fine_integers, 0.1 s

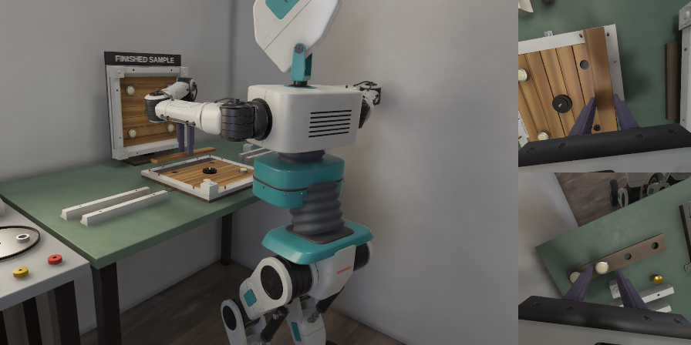R 450 -358 77, 0 0 -100, 28 96 0, 56. L 567 129 87, -1 0 -100, 97 24 -1, 41. Base. Camera -766 795 476, 75 -59 -30, -60 -80 6
45006,-35792,7669,-4449,-31085,-54,5626,56737,12904,8737,-19304,-24679,34,4143,0,0,0

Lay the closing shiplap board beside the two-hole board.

45026,-36462,6189,-4201,-31130,-19,5626,57351,12604,6953,-19177,-24948,-63,3313,-2,8,0
